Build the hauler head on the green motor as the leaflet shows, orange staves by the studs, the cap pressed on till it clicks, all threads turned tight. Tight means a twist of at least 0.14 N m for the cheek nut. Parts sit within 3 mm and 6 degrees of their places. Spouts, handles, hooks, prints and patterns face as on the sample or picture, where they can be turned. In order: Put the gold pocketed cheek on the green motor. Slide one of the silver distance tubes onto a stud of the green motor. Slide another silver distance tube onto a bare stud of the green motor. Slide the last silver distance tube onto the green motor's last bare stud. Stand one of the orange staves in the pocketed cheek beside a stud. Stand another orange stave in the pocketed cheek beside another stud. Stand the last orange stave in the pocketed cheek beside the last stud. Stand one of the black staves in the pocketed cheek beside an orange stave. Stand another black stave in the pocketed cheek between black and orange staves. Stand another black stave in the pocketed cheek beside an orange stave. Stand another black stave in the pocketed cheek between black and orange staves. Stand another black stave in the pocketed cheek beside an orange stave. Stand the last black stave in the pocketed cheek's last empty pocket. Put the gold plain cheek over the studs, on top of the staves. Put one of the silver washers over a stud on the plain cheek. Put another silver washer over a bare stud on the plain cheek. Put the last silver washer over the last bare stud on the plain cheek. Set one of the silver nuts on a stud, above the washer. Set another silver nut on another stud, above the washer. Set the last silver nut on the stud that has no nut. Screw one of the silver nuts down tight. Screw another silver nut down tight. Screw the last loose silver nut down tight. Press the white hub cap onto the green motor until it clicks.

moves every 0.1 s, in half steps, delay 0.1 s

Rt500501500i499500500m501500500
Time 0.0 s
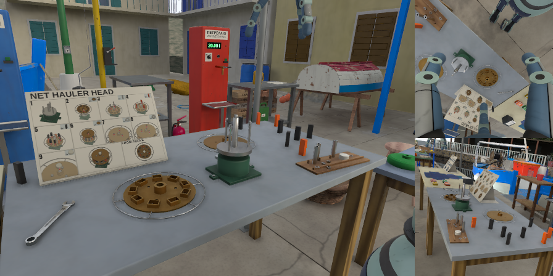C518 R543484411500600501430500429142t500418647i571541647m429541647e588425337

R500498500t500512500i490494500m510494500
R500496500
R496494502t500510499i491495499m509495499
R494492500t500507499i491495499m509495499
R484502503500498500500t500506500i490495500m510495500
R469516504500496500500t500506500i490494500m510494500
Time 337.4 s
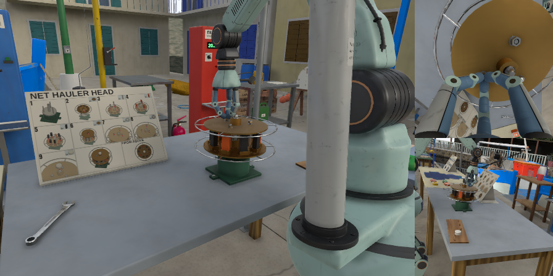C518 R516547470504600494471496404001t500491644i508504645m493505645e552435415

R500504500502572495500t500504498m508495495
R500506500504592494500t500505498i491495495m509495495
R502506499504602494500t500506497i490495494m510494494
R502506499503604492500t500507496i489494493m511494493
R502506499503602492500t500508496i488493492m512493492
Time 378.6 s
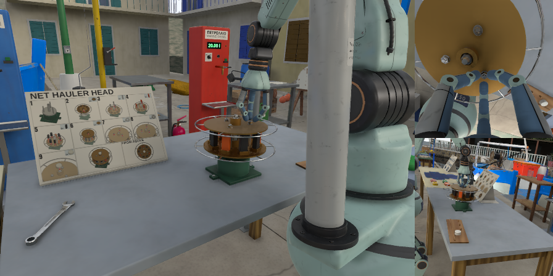C518 R535546461493600499584506554016t500484646i514508646m486508646e564427401

R500500500507398501500
R500500500507398501500
R500500500507396501500
R500502500506398500500
R500502500506396500500
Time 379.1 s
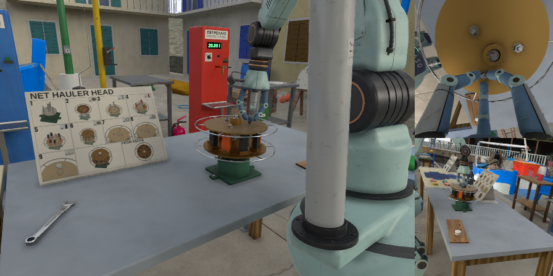C518 R535546461493600499501501600016t500484646i514508646m486508646e564427401

R500500500507398501500
R500500500507396501500
R500500500507398501500
R500500500507398501500
R500500500507396501500
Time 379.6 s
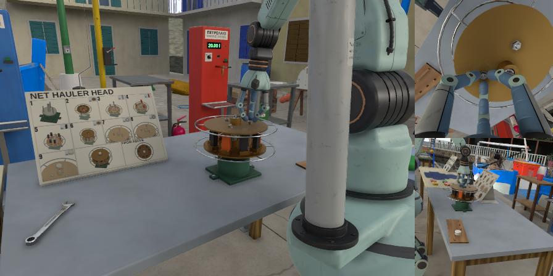C518 R535546461493600500417494556016t500484646i514508646m486508646e564427401

R500500500506398500500
R500500500506398500500
R500500500507398501500
R500500500507398501500
R500502500507406501500
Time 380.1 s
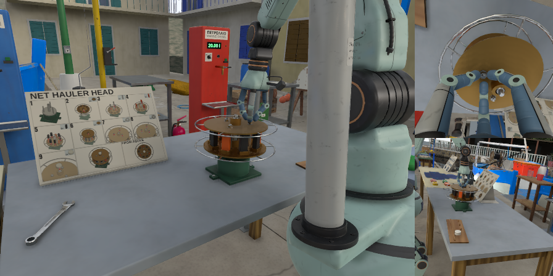C518 R535546461493600499407493463016t500484646i514508646m486508646e564427401

R500504500505414502500t500505500i496498500m503498500
R500506500504436500500
R500508500504458498500i496498500m504498500
R500506500502478499500t500503499i496498498m504498498
Rt500505497i493496496m506497496
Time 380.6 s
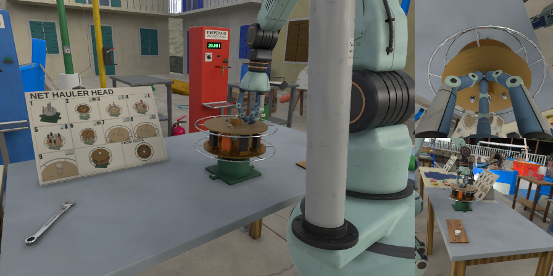C518 R535547462493600500446496416008t500489647i510506647m490506646e563427402

Rm506497497
Rt500505498m504498498
R500504500498504501500i495497498m504497499
R500504500498522501500t500503499i494496497m505497498
R500504500497546499500t500504498i493496496m506496496
R500504500495572498500t500505498i492495496m507496496
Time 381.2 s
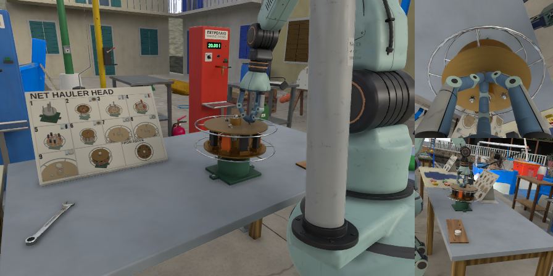C518 R535547462493600500441496419001t500492645i508505645m493504645e564427402

R500504500493594499500t500505498i491495495m508495495
R500504500493602499500t500506497i490494494m509495494
R500504500494604500500i489494493m510494494
R500504500494604500500t500507496i488493492m511494493
R500504500491604499500
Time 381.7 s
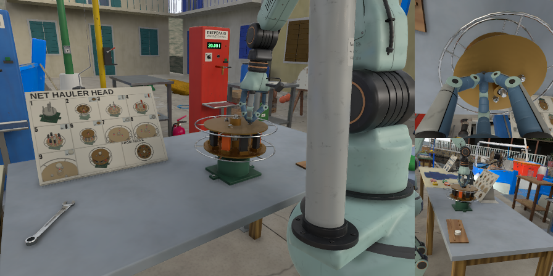C518 R535547462493600500401493488000t500493644i507504645m492504645e564427402

R500504500491604499500t500506497i489493493m511494494
R499504498493604499500i490494493m510495494
R499504498493604499500
R499506498491602499500t500505497i490494494m509495495
R499506498491606499500i491495494
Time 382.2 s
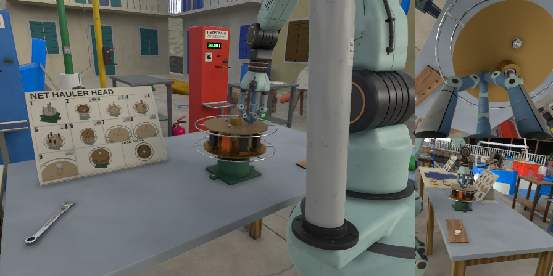C518 R535547462493600500434496575000t500493644i507504645m492504644e564427402

R499504498493604499500m509496495
R499506498493602499500i491495494
R499506498493604499500t500506497i490494494m510495495
R499504498494604500500i489494493m510495494
R499504498494604500500t500507496m511495494
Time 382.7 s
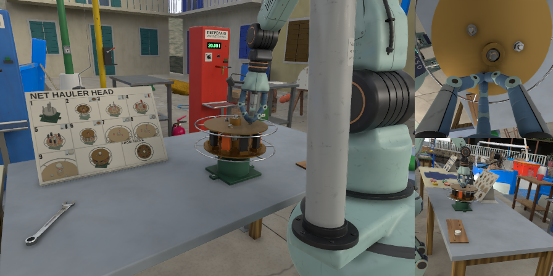C518 R536547462494600500524502597000t500493644i507504645m492503644e563427402

R499506498491604499500
R497506499491604499500
R497506499493604499500
R497506499493604499500
R497506499493602499500i489493493
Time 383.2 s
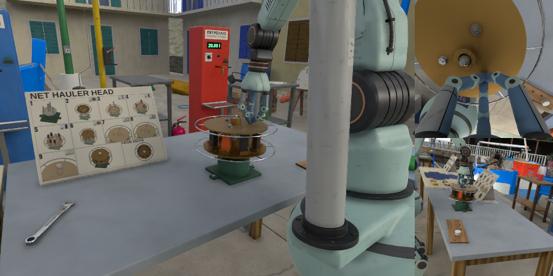C518 R536547462493600500593506535000t500493644i507504645m492504645e564427402

R497506499493604499500
R497506499494602500500m511494493
R499506498494602500500
R497506499493594499500
R498506501493582499500
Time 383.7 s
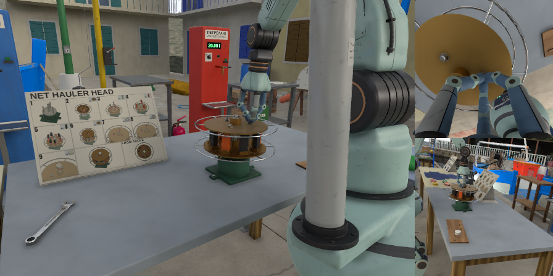C518 R536547461493600500582506444000t500493644i507505645m492504645e564427402

R498506501496560500500t500503498i493495495m507496495
R498504501498534501500t500496501i501500500m500501500
R498498501498504501500t500491503i506503502m494504502
R498494501500474500500t500490503i507504502m493504502
R500494500504446500500m494503502
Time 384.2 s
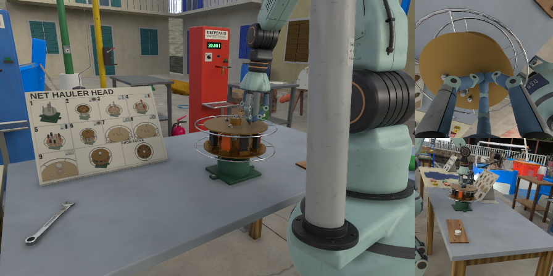C518 R535547461493600499552503415004t500490645i508505645m492505645e564427402

R500496500505426502500t500498500
R500500500505410502500i501500500
R500500500507402501500
R500500500507398501500
R500500500507396501500
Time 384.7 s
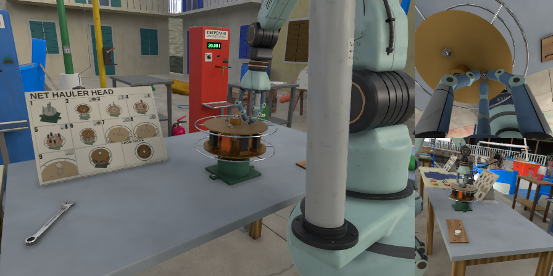C518 R535546462493600499595506470016t500484646i514508646m486508647e564427401

R500500500507398501500
R500500500507398501500
R500500500507398501500
R500500500507398501500
R500500500507398501500
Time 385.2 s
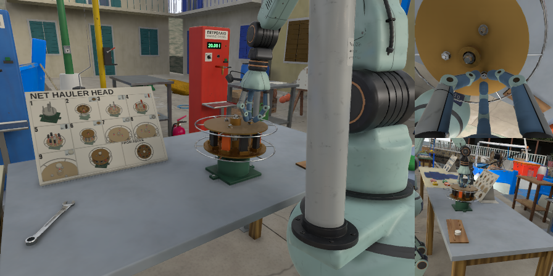C518 R535546461493600500577506563016t500484646i514508646m486508647e564427401

R500500500507396501500
R500500500506396500500
R500500500506396500500
R500500500507398501500
R500500500507398501500
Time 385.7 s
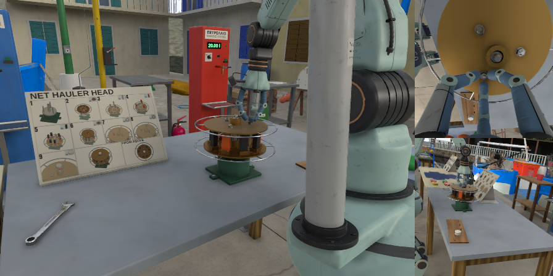C518 R535546461493600499491500600016t500484646i514508646m486508647e564427401

R500500500507396501500
R500500500507396501500
R500500500506398500500
R500500500506398500500
R500500500507398501500
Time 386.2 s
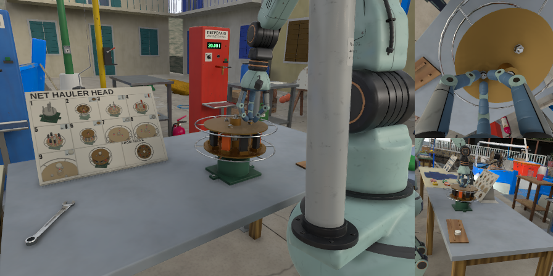C518 R535546461493600500412494547016t500484646i514508646m486508647e564427401

R500500500507398501500
R500500500507396501500
R500502500507398501500
R500502500506406500500
R500504500504416500500t500505500i496498500m505498500
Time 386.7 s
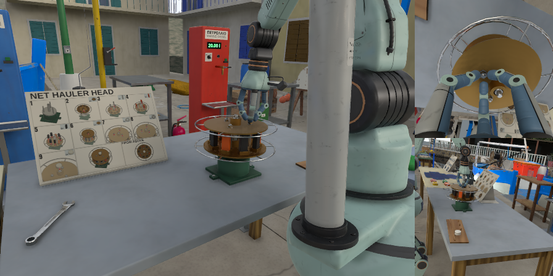C518 R535546461493600500412493454016t500484646i514508646m486508647e564427401

R500508500504434500500
R502508499504458500500i496498500m504498500
R502506499502478499500t500506497i492496496m508495495
Rm507496496
Rt500505498i494496497m507496496
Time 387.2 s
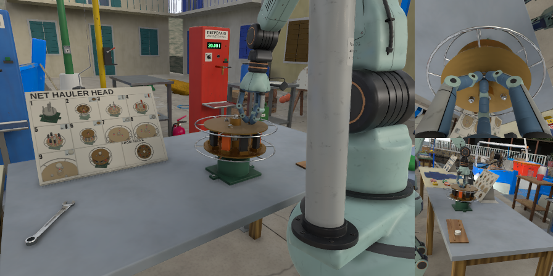C518 R536548462493600500447496415007t500489646i510506646m490506647e563427402

hold
R500504500498504501500t500503499i495496498m506496497
R500504500498524501500t500503498i494496496m507496496
R500504500497546499500t500504499i493496496m508495496
R500504500496572500500t500504498i492495495m509495495
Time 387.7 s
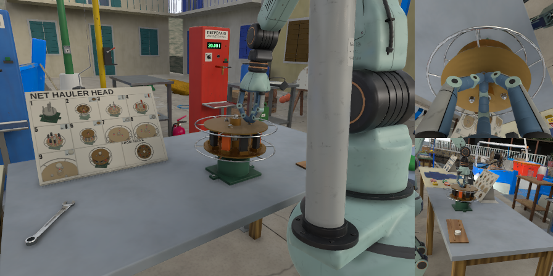C518 R535547461493600500441496419000t500493644i507504645m492504645e564427402

R500504500494592500500t500505498i491494495m510495494
R500504500493600499500t500506497i490494494m511494493
R500504500491604499500
R500504500491604499500t500504497i492495494m510495494
R500504500493604499500t500503498i493496495m509496495
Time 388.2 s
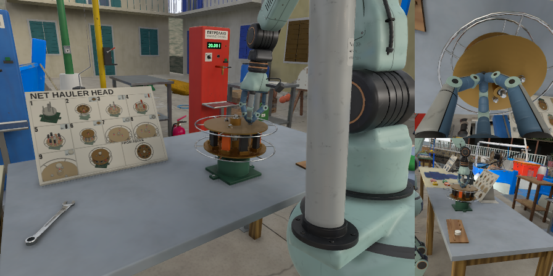C518 R535547461493600500401493488000t500493644i507504645m493504645e564427402

R500504500493602499500i494496496m507496496
R500504500493604499500t500504498i492496495m509496495
R501504497491604499500t500505497i491495494m510495494
R501504497491602499500t500506497i490494494m511495494
R499504498493604499500
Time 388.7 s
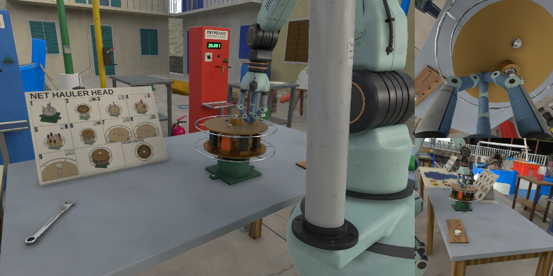C518 R535547462493600500434496575000t500493644i507504645m493503645e563427402

R499504498493604499500
R499504498491602499500
R499506498491604499500m510495494
R499506498493606499500t500505497i491495494
R499506498493604499500t500504498m509495495
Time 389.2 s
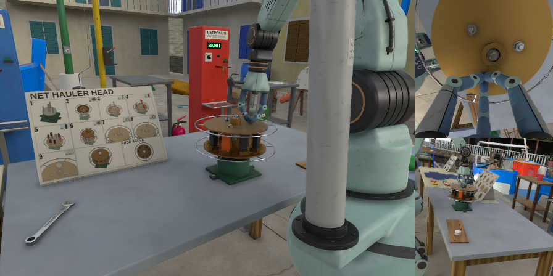C518 R536547462493600499524502597000t500493644i507504645m493504645e563428402

R497506499493602499500i492495495
R497506499493602499500i491495495
R497506499494606500500m510495494
R497506499494604500500
R497506499493604499500
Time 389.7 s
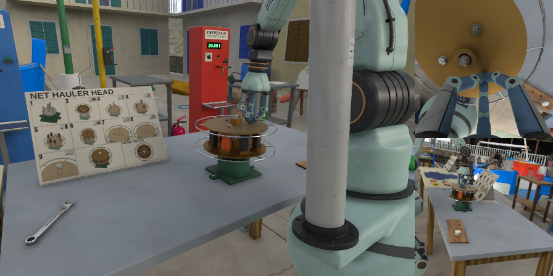C518 R536547461493600500593506536000t500493644i507505645m493504645e564427402

R498506501491604499500
R498506501491602499500
R497506499493600499500
R497506499493596499500
R500506500494584500500i492495495m509495494
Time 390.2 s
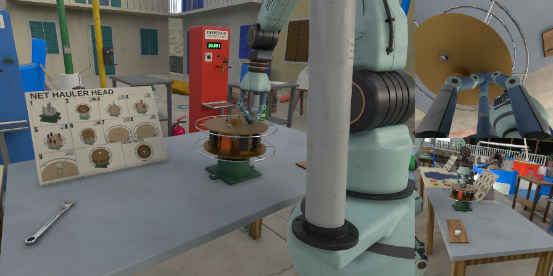C518 R536547461493600500583505444000t500493644i507505645m493504645e563427402

R500506500496560500500t500501500i495497497m505497497
R498504501497536499500t500495502i502500500m499501500
R498500501500504500500t500491502i506503501m494504501
R500494500502474499500t500490503i507504502m493504502
R500494500503446501500m493504502
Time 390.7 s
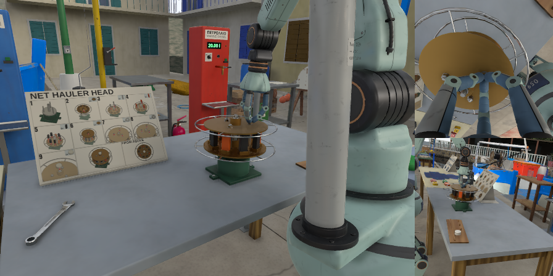C518 R535547462493600500552503415005t500489645i509505645m492505645e564427402

R500496500505424502500t500498501i503501501m497501501
R500500500507410501500i501500500
R500500500506402500500
R500500500506398500500
R500500500507398501500
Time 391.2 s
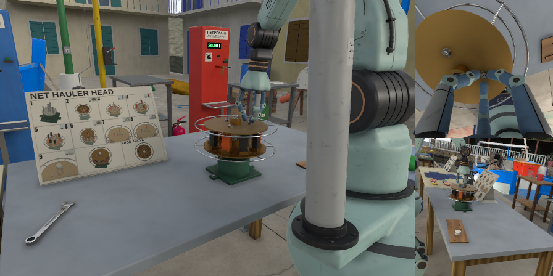C518 R535546461493600500595506471017t500483647i514508647m486508647e564427401

R500500500507398501500
R500500500507398501500
R500500500505398502500
R500500500505398502500
R500500500507396501500
